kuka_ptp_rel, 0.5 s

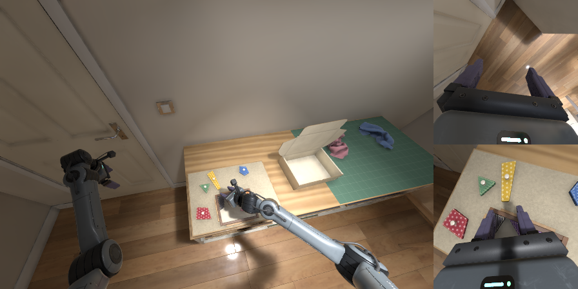R joints 10 35 -44 99 -19 -38 -135, 486 -118 88, 56 34 -76, 52 -86 -1, 46. L joints 38 10 18 64 1 -99 96, 622 441 220, 9 -3 -100, -88 -47 -7, 94. Torso joints 634. Camera 232 -14 898, 58 -11 -80, -19 -98 0

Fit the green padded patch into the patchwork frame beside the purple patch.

R: PTP_REL {A1 4.29, A2 -13.95, A3 -12.23, A4 -6.42, A5 30.72, A6 -15.30, A7 -5.56}
L: PTP_REL {A1 0.02, A2 0.02, A3 0.00, A4 -0.07, A5 -0.01, A6 0.05, A7 -0.01}
